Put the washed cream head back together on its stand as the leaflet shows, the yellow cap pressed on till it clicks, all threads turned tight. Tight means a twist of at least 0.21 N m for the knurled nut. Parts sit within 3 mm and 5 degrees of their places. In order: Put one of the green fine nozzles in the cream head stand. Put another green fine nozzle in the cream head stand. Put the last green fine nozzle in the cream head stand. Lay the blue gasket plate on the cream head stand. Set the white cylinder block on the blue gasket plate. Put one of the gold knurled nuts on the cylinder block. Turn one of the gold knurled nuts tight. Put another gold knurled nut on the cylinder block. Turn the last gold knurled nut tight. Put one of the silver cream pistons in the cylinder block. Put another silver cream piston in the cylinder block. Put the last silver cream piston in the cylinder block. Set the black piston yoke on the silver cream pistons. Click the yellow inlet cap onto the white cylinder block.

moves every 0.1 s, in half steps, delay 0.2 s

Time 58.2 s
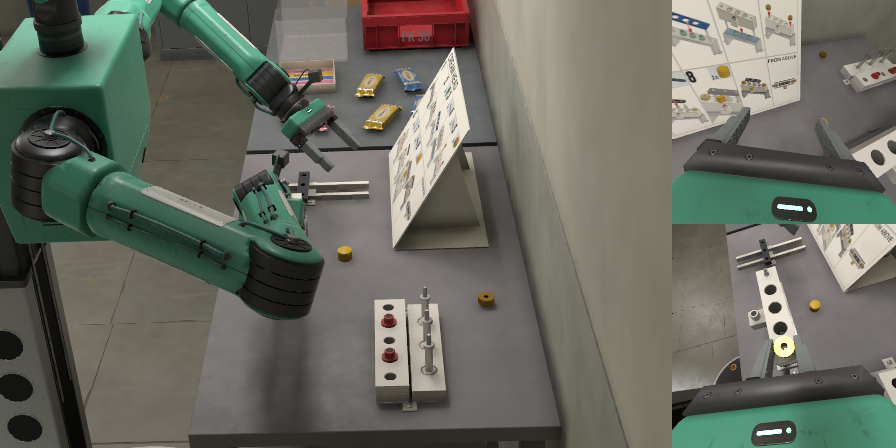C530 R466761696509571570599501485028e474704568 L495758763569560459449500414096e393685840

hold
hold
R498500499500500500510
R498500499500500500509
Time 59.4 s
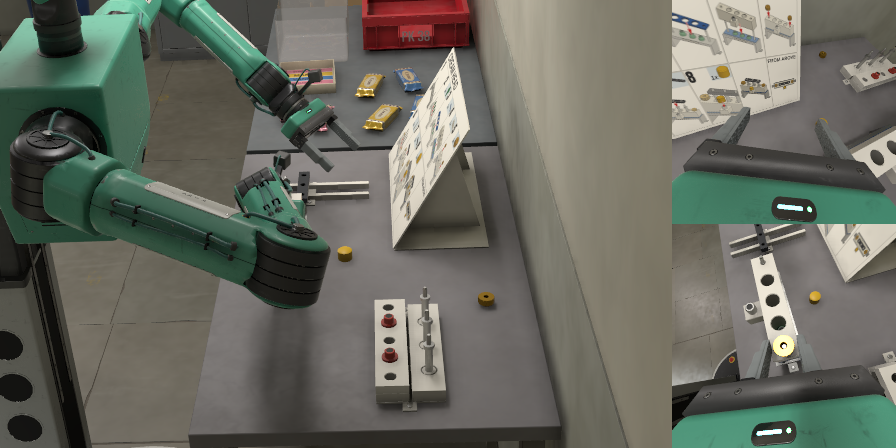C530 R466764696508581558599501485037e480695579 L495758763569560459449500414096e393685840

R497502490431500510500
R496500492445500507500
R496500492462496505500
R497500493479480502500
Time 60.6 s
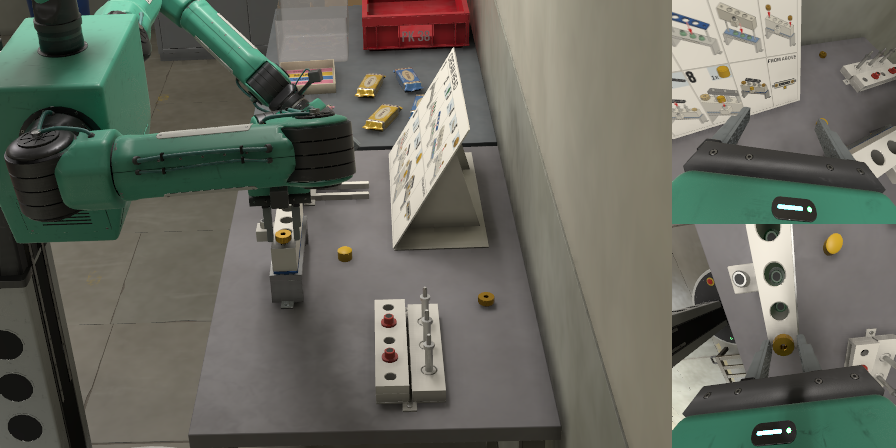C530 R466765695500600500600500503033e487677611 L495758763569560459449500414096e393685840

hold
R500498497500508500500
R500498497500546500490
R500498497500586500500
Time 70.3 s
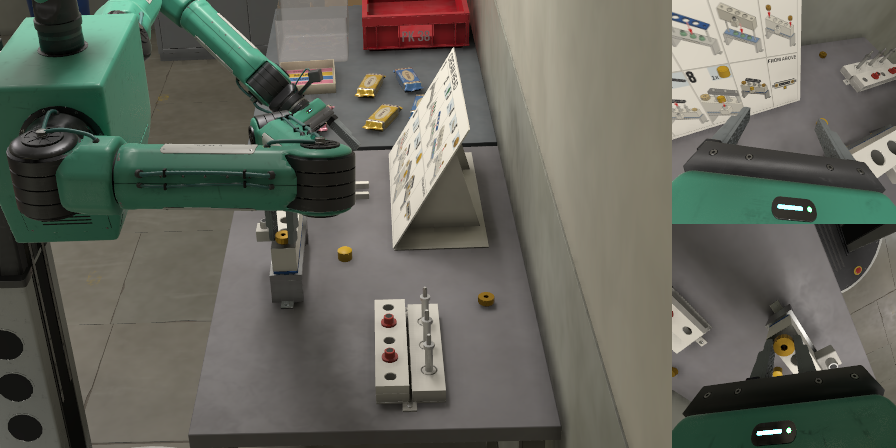C530 R465765695499600500418500558028e487688607 L495758763569560459449500414096e393685840

R498500499500604500500
R498500499500606500500e500512497
R498500499500606500500
R498500499500606500500
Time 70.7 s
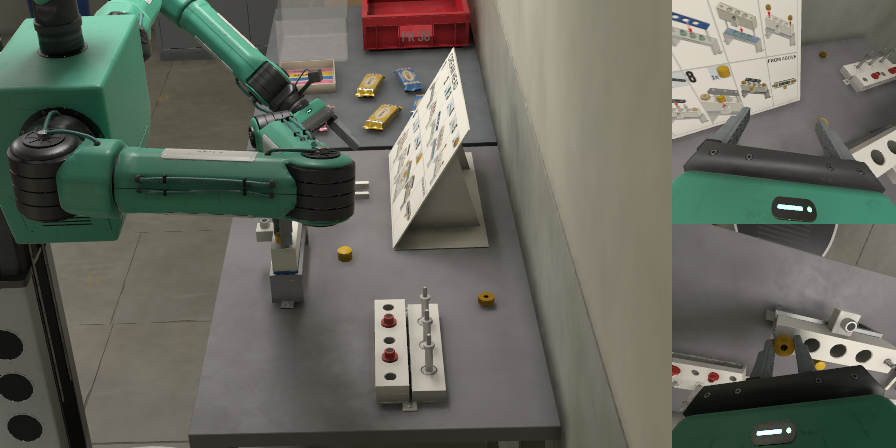C530 R465765695499600500482500598028e487691607 L495758763569560459449500414096e393686840

R498500499500604500500
R498500499500604500500
R498500499500598500500e498514499
R497498498500562500500
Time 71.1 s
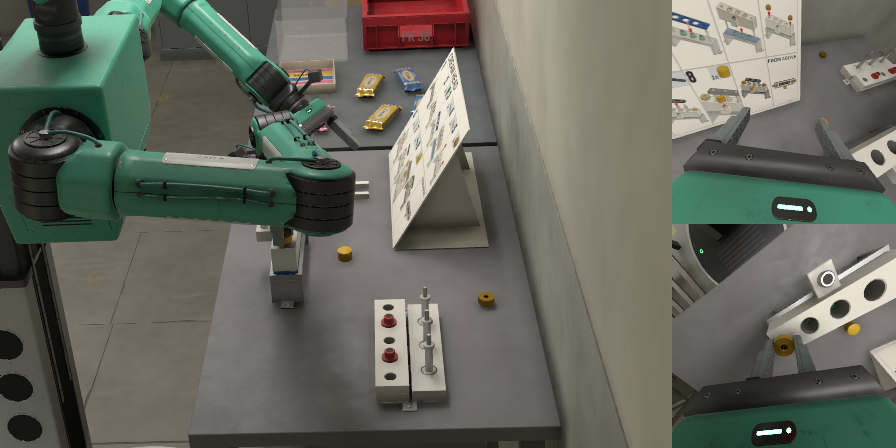C530 R465765695499600500556500583028e487696606 L495758763569560459449500414096e393686840

R497498498500524500500
hold
hold
hold
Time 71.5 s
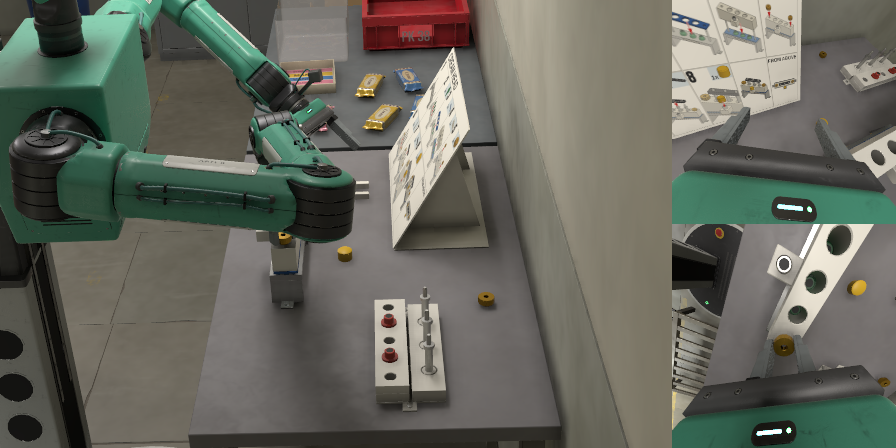C530 R465765695499600500583501556028e486696606 L495758763569560459449500414096e393685840

hold
R497498498500500500510
R497498498500500500509
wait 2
R500500497500476500500
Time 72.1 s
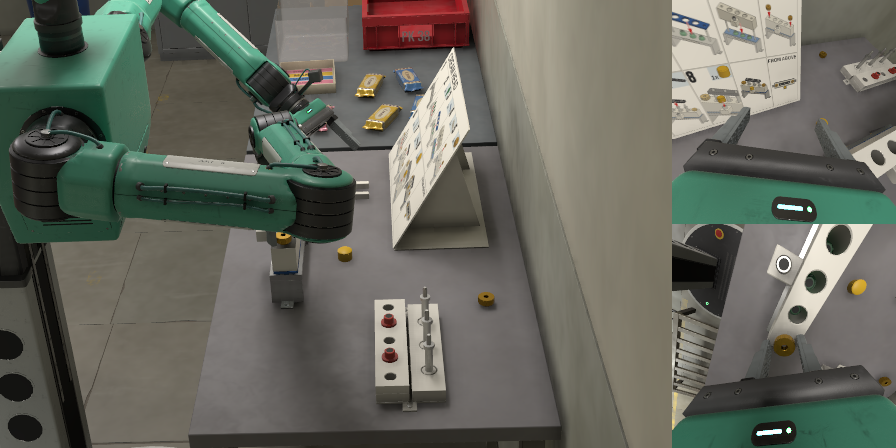C530 R465765695499600500583501556037e486696606 L495758763569560459449500414096e393685840

R500500497500436500500
R500498497500406500500
R498498499501396498500e503478507
R498498499501396498500
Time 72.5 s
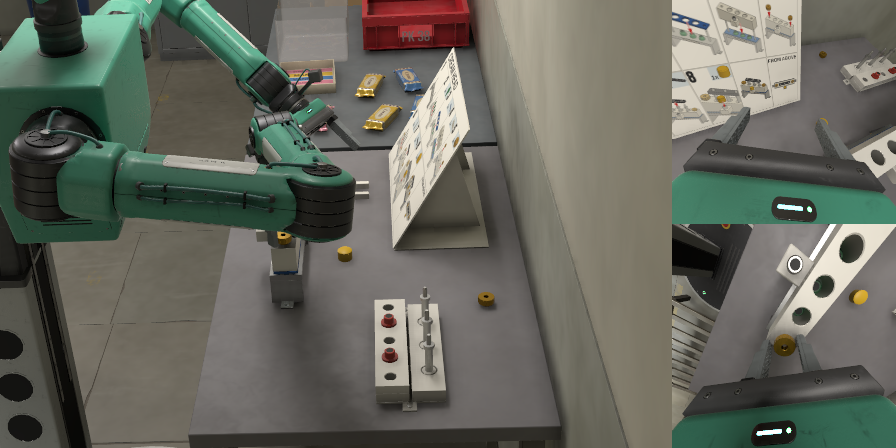C530 R465765695499600500562501578037e487695606 L495758763569560459449500414096e393685840

R498498499500394500500
R497498498500394500500
R497500498500396500500e501480508
R498498499498396499500
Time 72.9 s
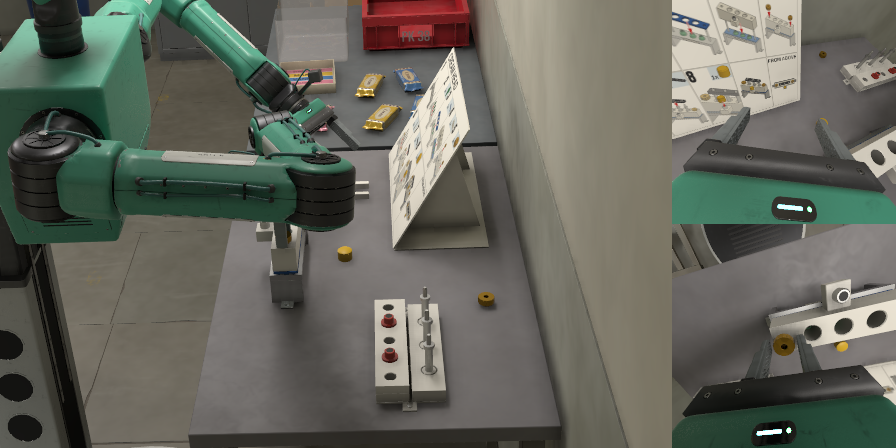C530 R466765695499600500490500600037e487691606 L495758763569560459449500414096e393686840

R498498499500396500500
R497500498500394500500
R500498497500396500500
R500498497500396500500e501482506
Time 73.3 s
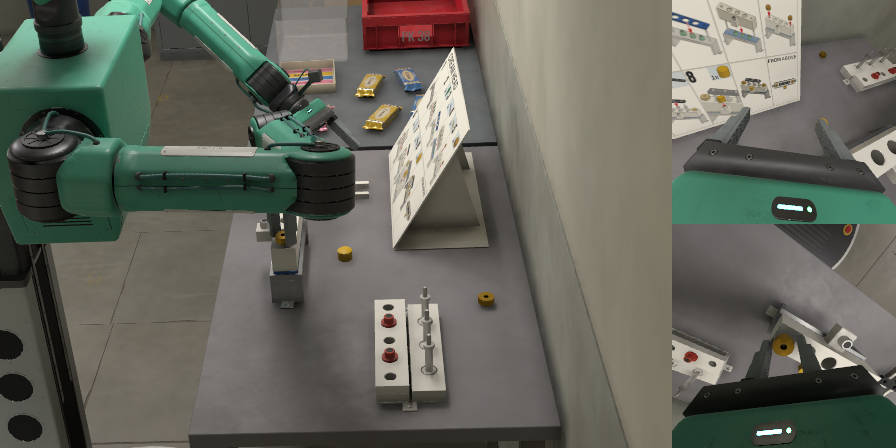C530 R465765695499600500423499564037e487688607 L495758763569560459449500414096e393686840

R498498499500396500500
R498498499500394500500
R497498498500396500500
R498498496501394498500e499490504
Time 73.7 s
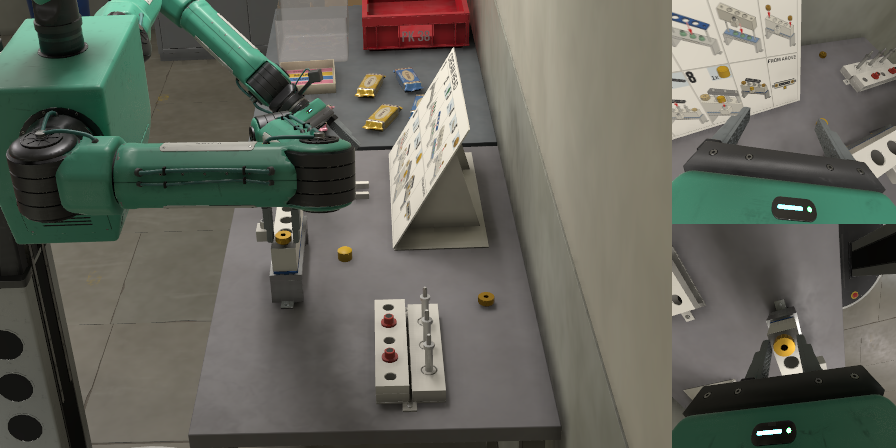C530 R466765695499600500400499493037e487685608 L495758763569560459449500414096e393686840

R497498498501394498500
R498498499500396500500
R498498499500396500500e500488507
R498500499500396500500
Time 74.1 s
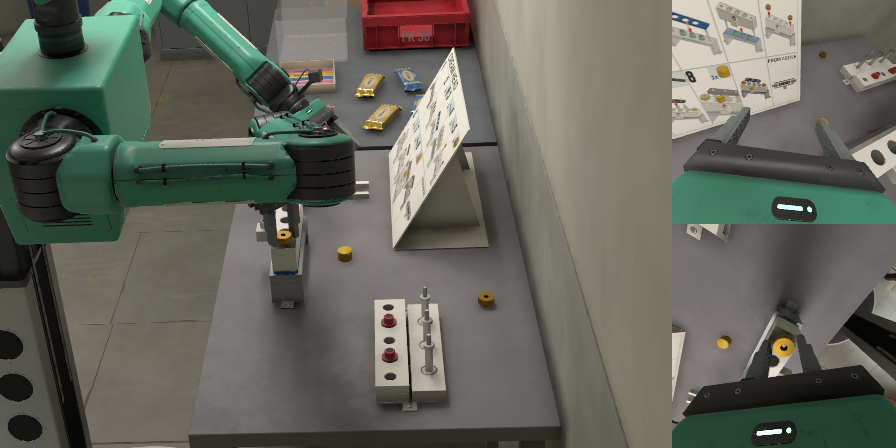C530 R465765695500600500434500425037e487683609 L495758763569560459449500414096e393686840

R497498498500394500500
R497498498500394500500
R498498499501396498500e500486503
R498500499501394498500
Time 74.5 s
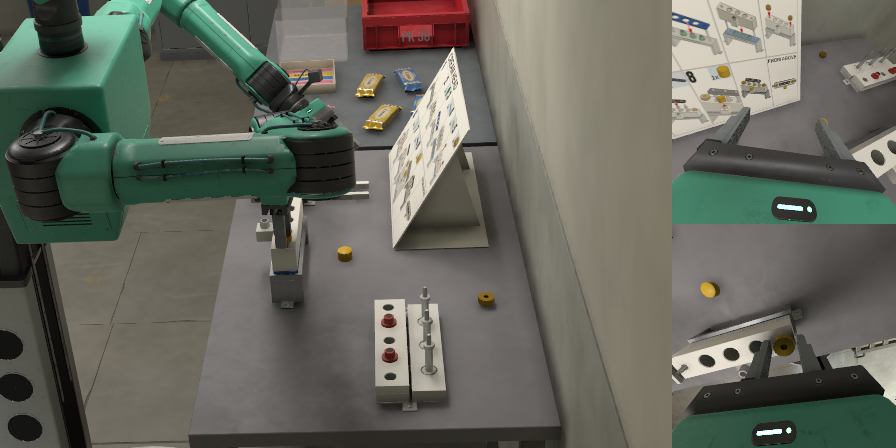C530 R465765695499600500505500400037e487681610 L495758763569560459449500414096e393686840

R498498499500394500500
R498498499500396500500
R500498497500396500500
R498500496500418500500
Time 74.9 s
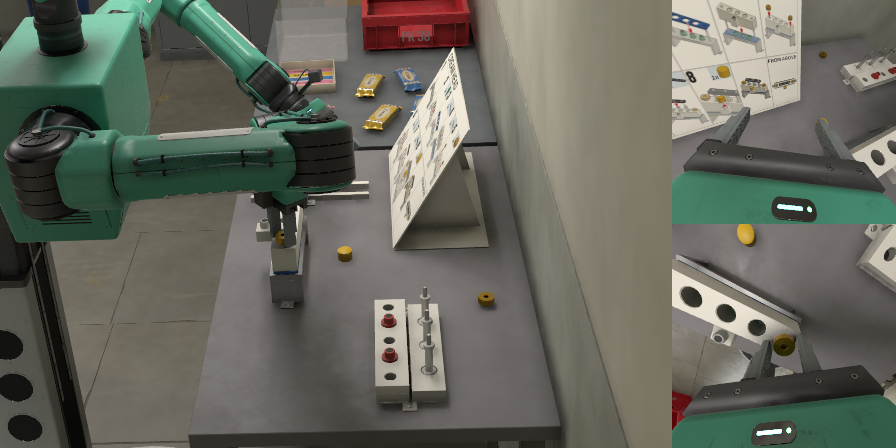C530 R465765695500600500573500432037e487679610 L495758763569560459449500414096e393685840

R497498498500458500500
hold
R498498499
hold
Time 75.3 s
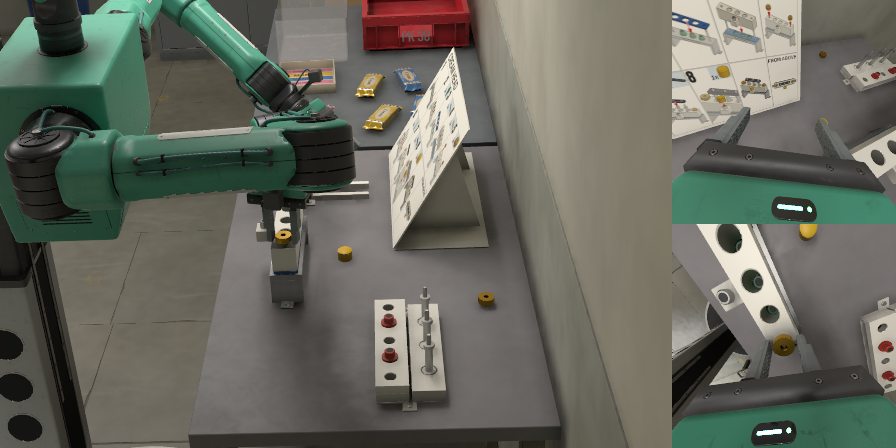C530 R465765695500600500596500473037e487679610 L495758763569560459449500414096e393685840

R500498497500500500484
Re500494500
R497498498
hold
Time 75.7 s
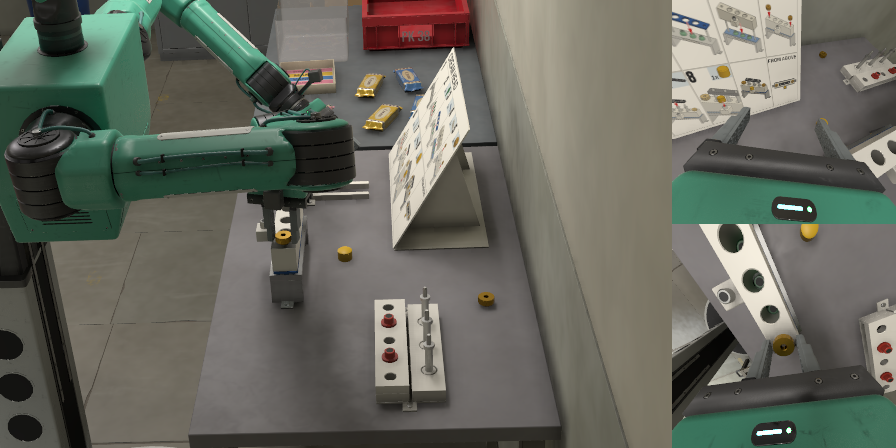C530 R466765695499600500596501473029e487678611 L495758763569560459449500414096e393685840

R498500499500526500500
R498500499500570500500
R498500499501600498490e500508500
R498500499501612498500
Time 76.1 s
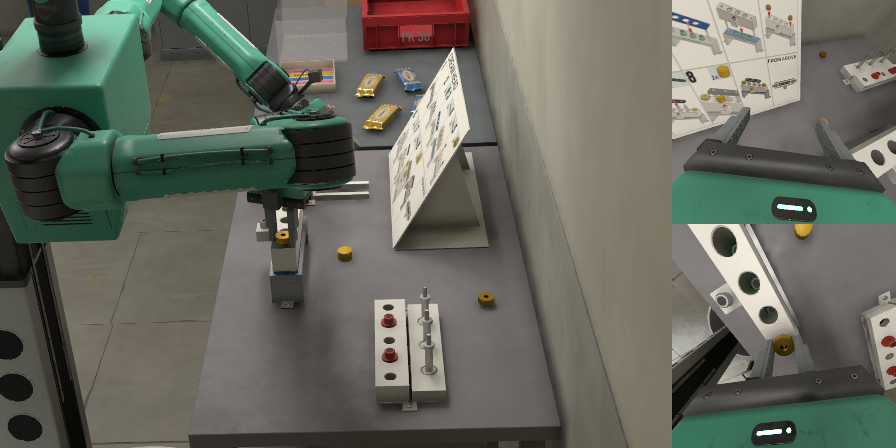C530 R466765695499600500587500451028e487679610 L495758763569560459449500414096e393685840

R498500499500612500500
R498500499500614500500e501506498
R498500499500614500500
R498500499500614500500
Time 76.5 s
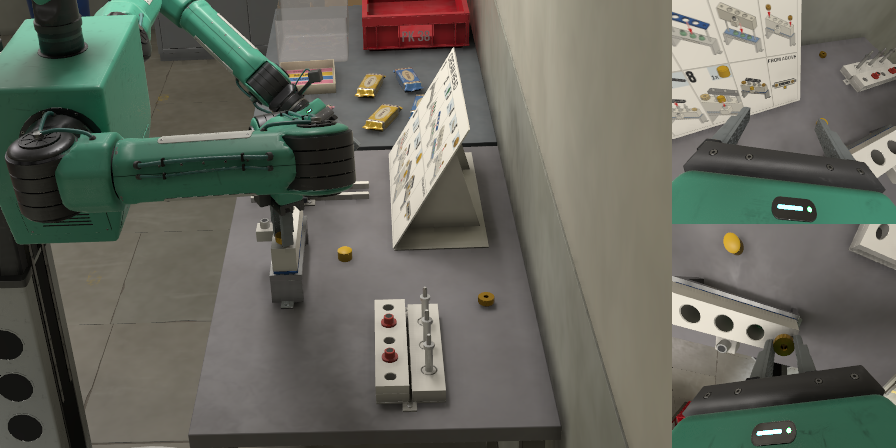C530 R466765695499600500524500403028e487680610 L495758763569560459449500414096e393685840

R500500497500614500500
R500500497500614500500e500512497
R500500497500612500500
R500500497500614500500
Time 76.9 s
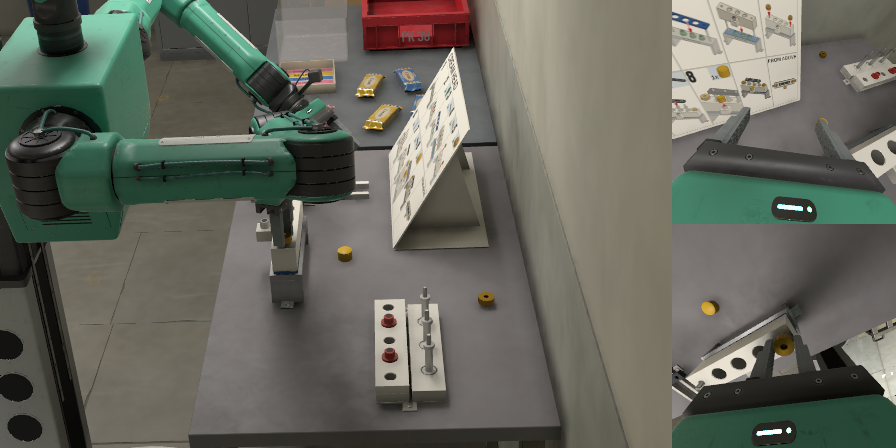C530 R466765695499600500445500417028e487683609 L495758763569560459449500414096e393686840

R500500497500614500500e500510500
R500500497500614500500
R500500497500612500500
R500500497500614500500e500514497
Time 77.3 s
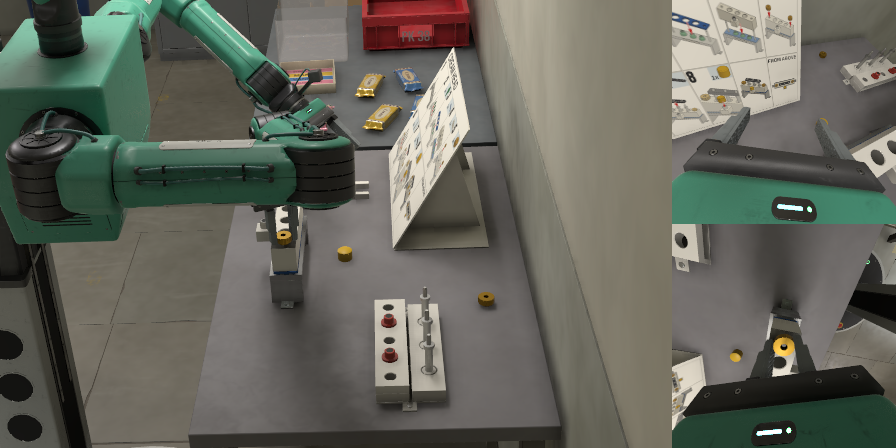C530 R466765695499600500401499485028e487685608 L495758763569560459449500414096e393686840

R498500496500612500500
R498500496500614500500
R498500496500614500500e500514497
R498500496500614500500
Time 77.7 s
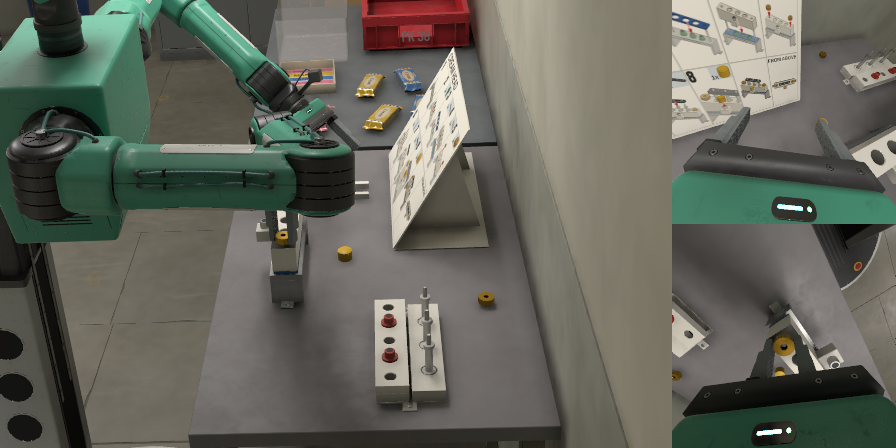C530 R466766695500600500422500563028e487688607 L495758763569560459449500414096e393686840

R498500496500614500500
R498500496500614500500e498518499
R497500498500612500500
R497500498500612500500
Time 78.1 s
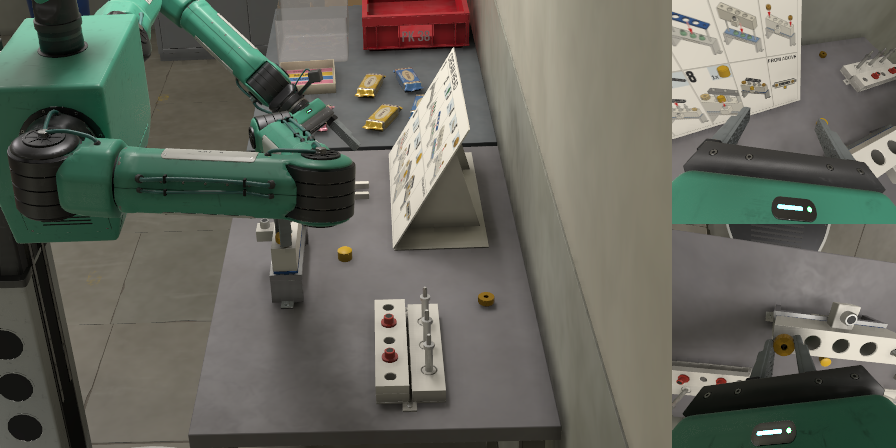C530 R466766695500600500494500600028e487691607 L495758763569560459449500414096e393686840

R497500498500614500500e498520499
R497500498500614500500
R497500498500588500500
R497500498500544500500
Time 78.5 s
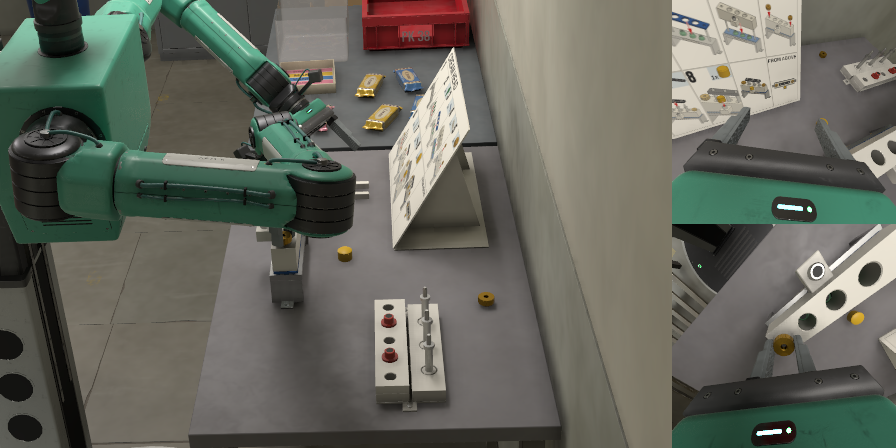C530 R466766695500600500570500571028e487695606 L495758763569560459449500414096e393686840

hold
hold
R497498498500498500510
R497498498500498500509
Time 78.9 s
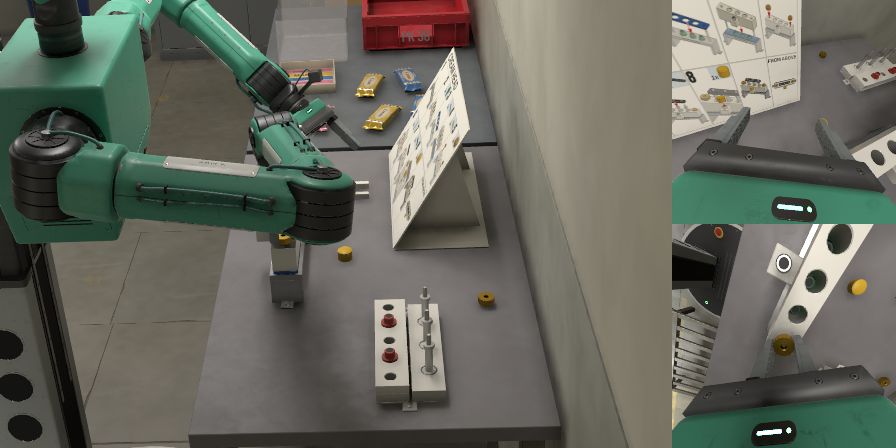C530 R466766695500600500583500556028e486697606 L495758763569560459449500414096e393686840

R498498499500492500500
R498498499500458500500e502486504
R498498499500418500500
R498498499500398500500
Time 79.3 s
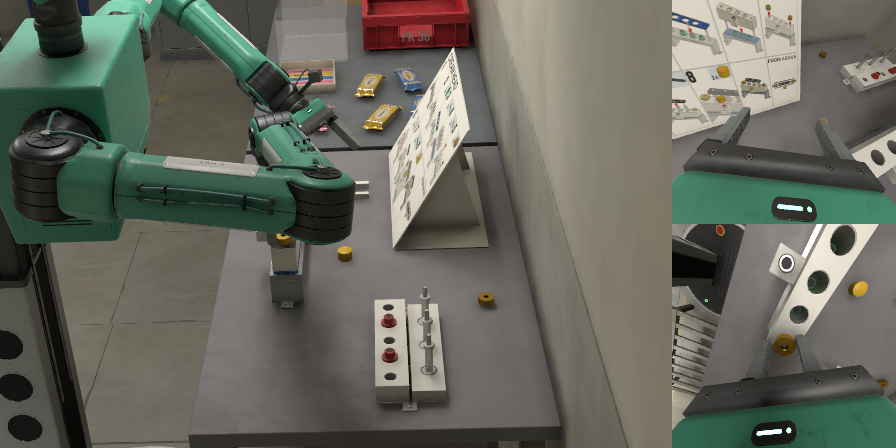C530 R465766695499600500574501567037e487696606 L495758763569560459449500414096e393686840

R498500499500396500500e502484504
R500498497500396500500
R498498496500394500500
R497500498500394500500e502480504
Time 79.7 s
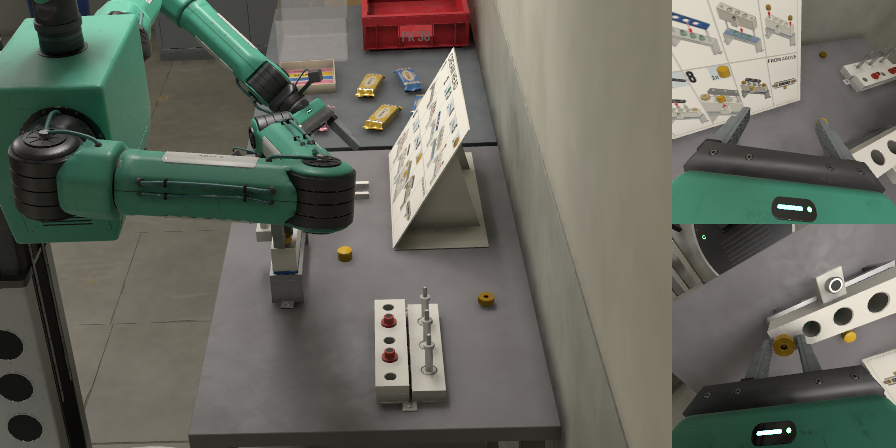C530 R466766695500600500518500598037e487693607 L495758763569560459449500414096e393685840

R498500499500394500500
R498498499500394500500
R498498499500394500500
R497498498500394500500e501484506
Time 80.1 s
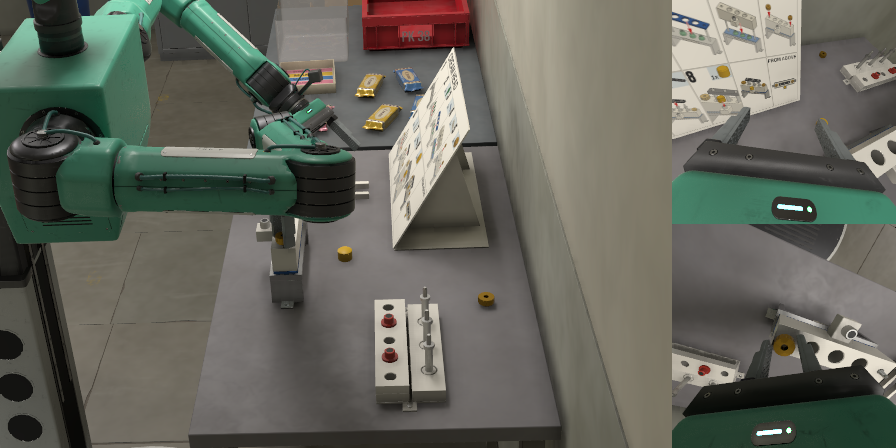C530 R466766695500600500437500577037e487689607 L495758763569560459449500414096e393686840

R497498498500394500500
R498498499500394500500
R498498499500394500500
R500498497500396500500e500484507
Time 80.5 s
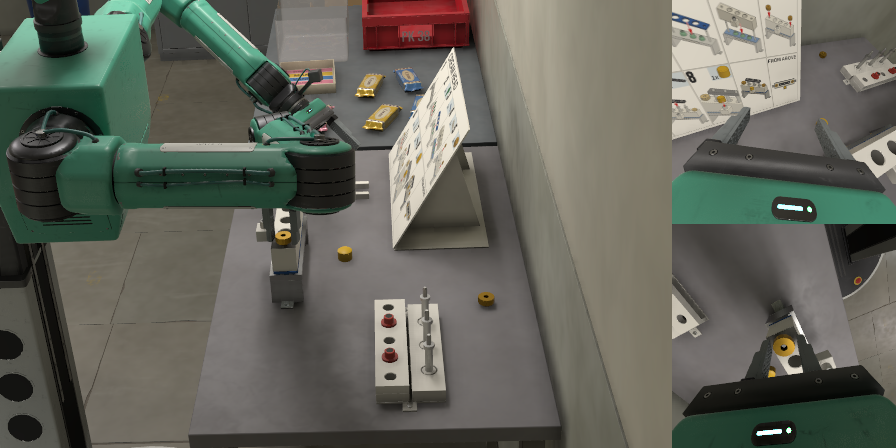C530 R465766695500600500401500511037e487686608 L495758763569560459449500414096e393685840

R498498496500396500500
R498498499500396500500
R497498498500394500500
R498498499500394500500e500492503
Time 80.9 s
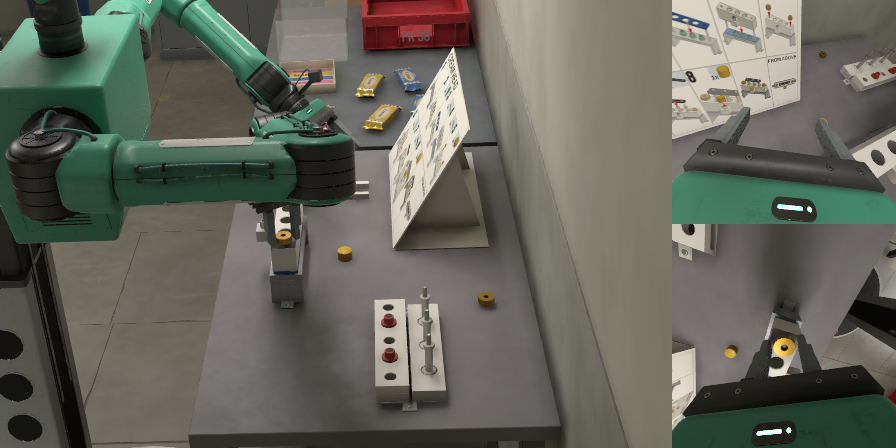C530 R466766695499600500421499439037e487683609 L495758763569560459449500414096e393686840

R498500499500396500500
R498500499501396498500e500486507
R497498498501394498500
R497498498500394500500
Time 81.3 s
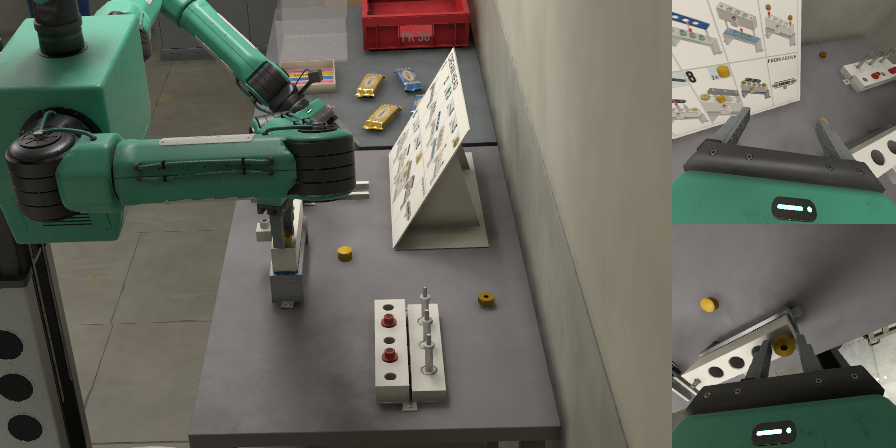C530 R466766695500600500486500401037e487681610 L495758763569560459449500414096e393685840

R497498498500396500500
R500498497500396500500
R500498497500394500500e499490504
R498498499500394500500
